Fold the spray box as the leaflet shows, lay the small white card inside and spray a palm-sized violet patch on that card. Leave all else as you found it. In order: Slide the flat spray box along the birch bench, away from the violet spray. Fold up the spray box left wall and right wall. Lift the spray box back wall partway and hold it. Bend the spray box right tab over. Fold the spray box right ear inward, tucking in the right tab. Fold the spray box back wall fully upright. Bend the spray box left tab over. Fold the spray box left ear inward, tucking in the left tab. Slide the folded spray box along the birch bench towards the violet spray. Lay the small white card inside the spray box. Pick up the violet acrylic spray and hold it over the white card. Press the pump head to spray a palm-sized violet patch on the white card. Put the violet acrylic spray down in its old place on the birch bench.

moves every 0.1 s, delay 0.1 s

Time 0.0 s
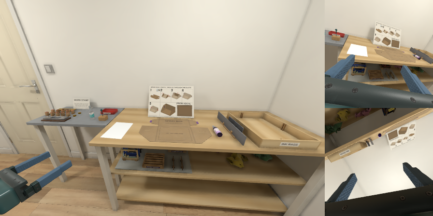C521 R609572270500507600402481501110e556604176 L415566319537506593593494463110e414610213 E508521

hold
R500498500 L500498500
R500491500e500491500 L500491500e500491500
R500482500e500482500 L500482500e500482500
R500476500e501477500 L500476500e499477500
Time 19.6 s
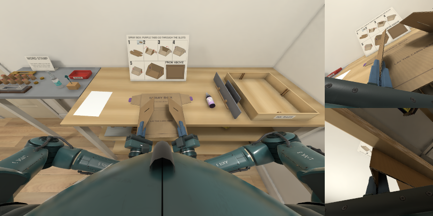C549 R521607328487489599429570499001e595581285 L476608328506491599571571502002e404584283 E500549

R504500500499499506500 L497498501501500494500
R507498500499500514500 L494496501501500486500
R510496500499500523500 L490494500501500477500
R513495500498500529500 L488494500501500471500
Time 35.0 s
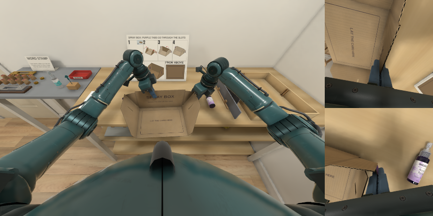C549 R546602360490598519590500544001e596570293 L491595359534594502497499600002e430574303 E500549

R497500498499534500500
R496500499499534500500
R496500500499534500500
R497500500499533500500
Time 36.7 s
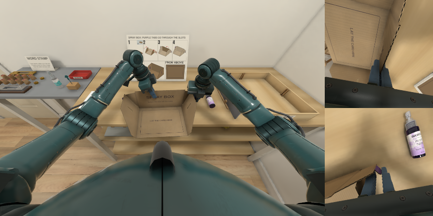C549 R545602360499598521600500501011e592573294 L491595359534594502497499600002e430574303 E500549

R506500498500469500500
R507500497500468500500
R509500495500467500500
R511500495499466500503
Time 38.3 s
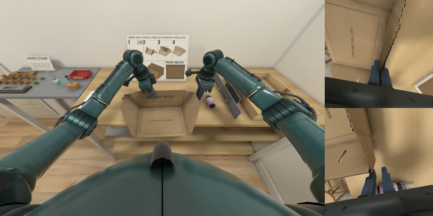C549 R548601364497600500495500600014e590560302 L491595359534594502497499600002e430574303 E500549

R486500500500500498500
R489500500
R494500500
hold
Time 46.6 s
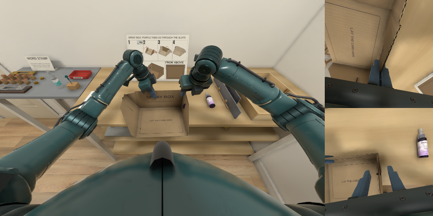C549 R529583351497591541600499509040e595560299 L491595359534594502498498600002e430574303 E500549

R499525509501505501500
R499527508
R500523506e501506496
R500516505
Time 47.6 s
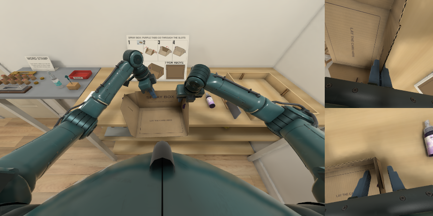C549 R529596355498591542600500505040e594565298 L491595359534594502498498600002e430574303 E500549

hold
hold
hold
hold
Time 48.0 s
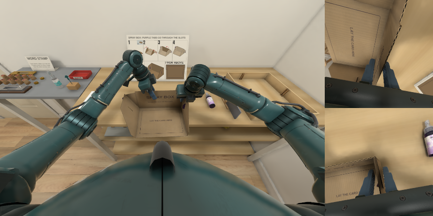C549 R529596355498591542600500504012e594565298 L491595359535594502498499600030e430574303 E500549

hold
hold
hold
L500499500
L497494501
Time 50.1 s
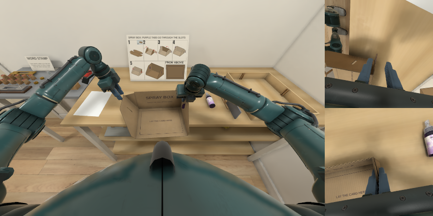C549 R529596355498591542600500505003e595564298 L447596358524597501495500600031e398564294 E500549

L501518500500500502500
L500509500500500502500
hold
hold
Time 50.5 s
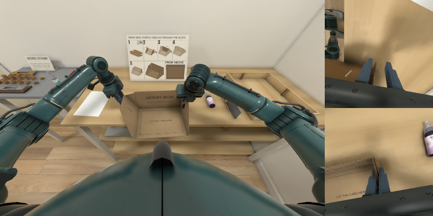C549 R529596355498591542600500505003e594564298 L447603358521598501495500600031e399566294 E500549

hold
L499500497500498500470
L498500494500497500500
L498500495
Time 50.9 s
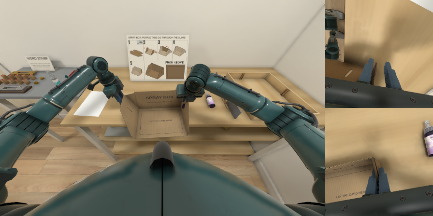C549 R529596355498591542600500505003e594564298 L447603357520598501493500600018e398566293 E500549

L499500498499498499500
L500500499499493499500
L500500498500487500500
L501500497500478500500
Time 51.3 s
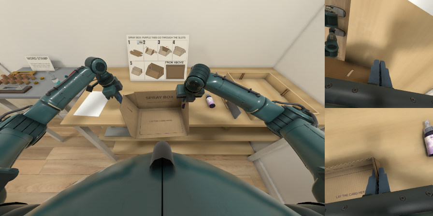C549 R529596355498591542600500504003e594564298 L446603356521598503483501599002e397567292 E500549

L501500497500470500500
L501500496500467500500
L501500496500466500500
L502500497500466500500
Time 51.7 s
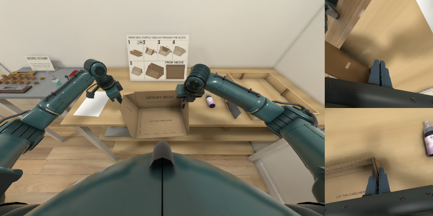C549 R529596355498591542600500504003e594564298 L447603354517598512442500581002e396570289 E500549

L503500497499466500500
L503500497499466500500
L503501498500466500500
L503501498500466500500
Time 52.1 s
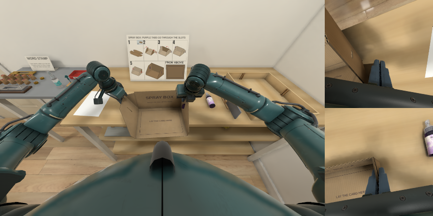C549 R529596355498591542600500504003e594564298 L448603353509598519410500544002e397573288 E500549

L504500499500466500500
L504500499499466499500
L504500500499466499500e511504506
L503500500500466500500e507496508
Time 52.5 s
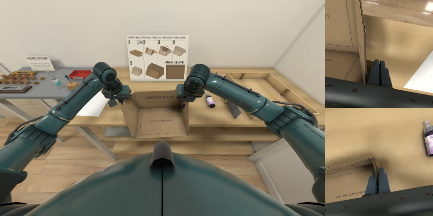C549 R529596355498591542600500505003e594564298 L450603353500598521400501496002e402576290 E500549

L503500501500468500500e504491510
L503500501500473500500e502490509
L502501500500480500500e501491507
L501500500500490500500
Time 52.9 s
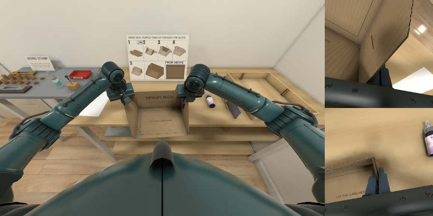C549 R529596355498591542600500505003e594565298 L451603353491598519409500458002e404572293 E500549

hold
hold
L498500500500506500513
L497500500500513500500
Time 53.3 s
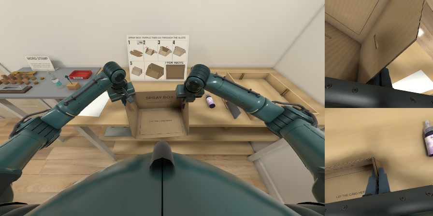C549 R529596355498591542600500505003e594565298 L451603353491598519409500458003e403572293 E500549

L497501500500522500500
L497501499499528499500
L497500499499531500500
L496500499500531500500
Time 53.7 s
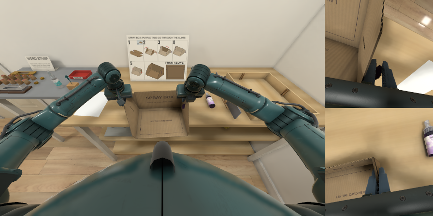C549 R529596355498591542600500504003e595565298 L450603353499598520400500494015e398570291 E500549

L495500498500532500500
L493500495500532500500
L491499494500533500500
L489500494500534500500
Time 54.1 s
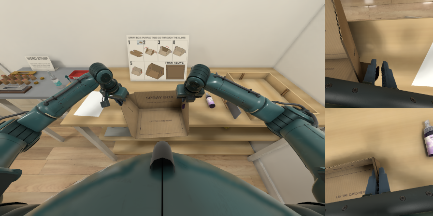C549 R529596355498591542600500504003e594565298 L447603351509598519408500540015e392567287 E500549

L490500497498533502500
L491499501497533503500
L493498505497534504500
L493498507497534504500
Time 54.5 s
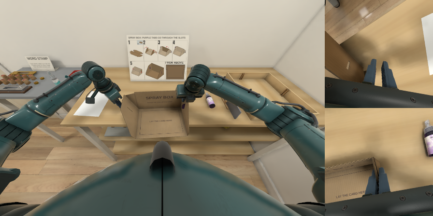C549 R529596355498591542600500504003e594565298 L443602351513599510438500578015e391564288 E500549

L495499508497533505500
L497499509497532506500
L501499509498530506500
L504499508499524505500
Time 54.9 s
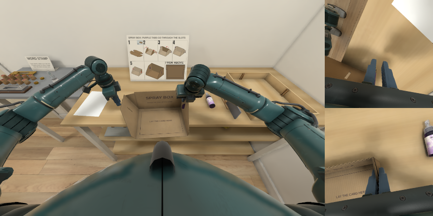C549 R529596355498591542600500505003e594565298 L442602355508600501479501598015e395561293 E500549

L509499506499515505500
L515500503500506504500
L517500502500501503500
L517500501500500502500
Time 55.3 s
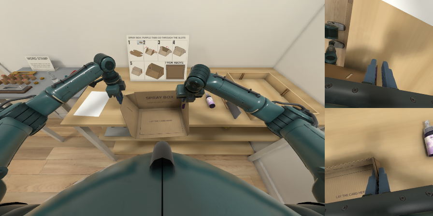C549 R529596355498591542600500504003e594565298 L447602356502600499493501600015e400560298 E500549

L514500501500500502500
L510500501
L506500501
hold
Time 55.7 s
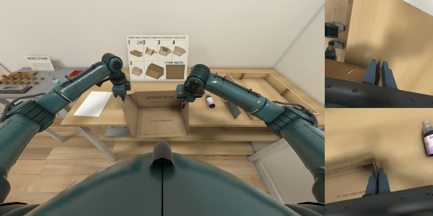C549 R529596355498591542600500504003e594565298 L452602357500600499493501600015e404560300 E500549

hold
hold
L500499500500500500486
hold
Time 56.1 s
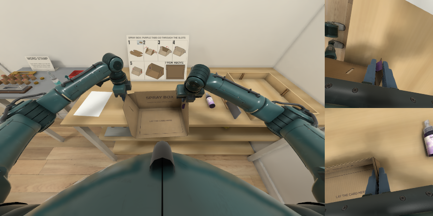C549 R529596355498591542600500504003e594565298 L452602357500600499493501600014e404560300 E500549

hold
L499501500
L499500500
hold
R501500500
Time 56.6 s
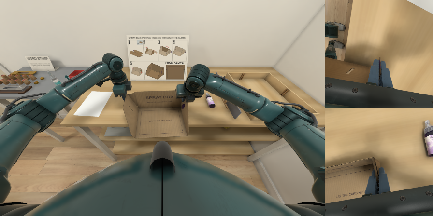C549 R529596355498591542600500504003e594565298 L452602357500600500494501600004e404560300 E500549

L499501501
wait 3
L499500500500499501540
L499500500500499501540
L499500500500499500540
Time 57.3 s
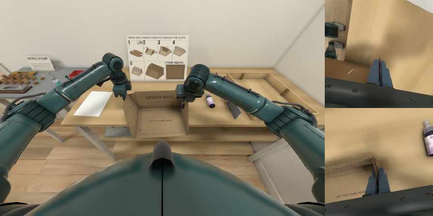C549 R529596355498591542600500504003e594565298 L452602357500600500493500600012e404560300 E500549

L500500500500499500540
L500500500500500500540
hold
hold
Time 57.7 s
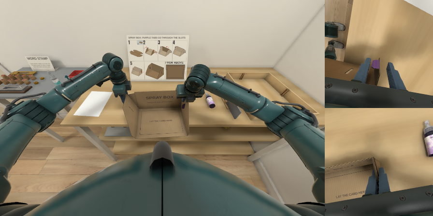C549 R529596355498591542600500505003e594565298 L452602357500600500493500600048e404560300 E500549

hold
hold
hold
L500500500500499500500
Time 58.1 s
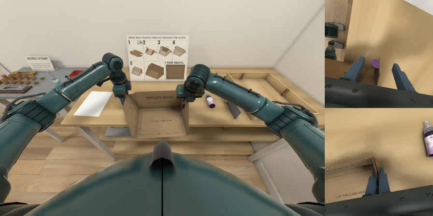C549 R529596355498591542600500504003e594565298 L452602357500600500493500600066e404560300 E500549

L501498498500497500500
L502496496500495500500
L504494494500492500500
L507493493500489500500e499497501
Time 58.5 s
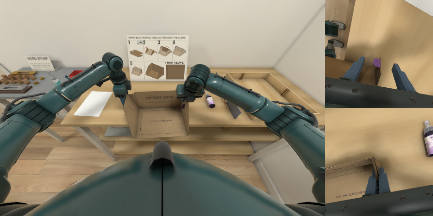C549 R529596355498591542600500504003e594565298 L452601356500600500488500599066e404560300 E500549

L513495493500489500500
L516497494500490500500
L516500495500492500500
L511500497500494500500
